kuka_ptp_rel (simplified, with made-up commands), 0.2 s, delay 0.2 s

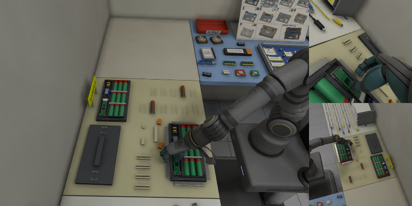R joints 31 6 53 121 -48 24 59, 476 127 829, 4 0 -100, 100 0 4, 21, tips 13 22 104, 20 56 106, 5 57 105. Torso joints 382. Base. Camera 566 480 1558, -3 -64 -76, -100 0 4

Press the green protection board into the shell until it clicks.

GRIP(27.4)
